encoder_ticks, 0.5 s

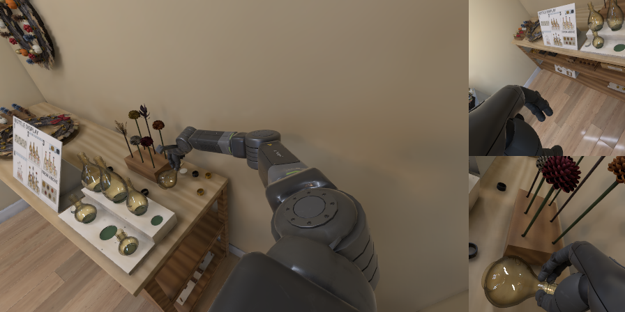R joints 59 52 -70 58 65 -40 32, 605 -469 896, 5 13 -99, 94 -33 0, 13, tips 15 33 123, 23 59 123, 6 64 125, -10 44 55, -22 42 50. L joints 112 80 -86 108 97 -76 8, 422 360 1224, 0 -1 -100, -92 38 0, 44, tips 15 -17 124, 24 -77 125, 6 -76 125, -10 -40 66, -21 -39 59. Torso joints 386. Base. Head -57 40. Camera 38 -72 1489, 42 -65 -64, -84 -54 0
2724,2645,1254,2703,2790,1595,2415,13,15,33,123,23,59,123,6,64,125,-10,44,55,-22,42,50,3321,2955,1070,3279,3155,1183,2142,44,15,-17,124,24,-77,125,6,-76,125,-10,-40,66,-21,-39,59,386,0,0,2048,1396,2497

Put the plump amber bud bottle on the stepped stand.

2739,2645,1243,2732,2737,1562,2459,0,15,51,117,22,54,123,6,49,119,-10,43,56,-22,42,51,3321,2955,1070,3279,3155,1183,2141,44,15,-17,124,24,-77,125,6,-76,125,-10,-40,65,-21,-39,59,386,0,0,2048,1396,2498
